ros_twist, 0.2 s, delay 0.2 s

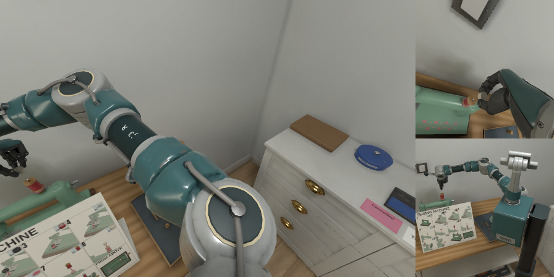R 702 -308 322, 0 -1 -100, 50 -86 1, 15, tips 15 30 124, 24 59 125, 6 63 125, -10 43 56, -22 42 51. Base. Head -80 43. Camera 69 -86 755, 12 -72 -68, -99 -17 0

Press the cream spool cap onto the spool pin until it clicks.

twist: {linear: {x: 0.003, y: -0.001, z: -0.030}, angular: {x: 0.00, y: 0.00, z: 0.00}}
gripper: {position: 0.000}
thumb: {thumb_x: 0.000, thumb_y: 0.000, thumb_z: 0.000}
index: {index_x: 0.000, index_y: 0.000, index_z: 0.000}
middle: {middle_x: 0.000, middle_y: 0.000, middle_z: 0.000}
ring: {ring_x: 0.000, ring_y: 0.000, ring_z: 0.000}
little: {little_x: 0.000, little_y: 0.000, little_z: 0.000}
cmd_vel: {linear: {x: 0.000, y: 0.000}, angular: {z: 0.00}}
head: {pan: 0.00, tilt: 0.00}
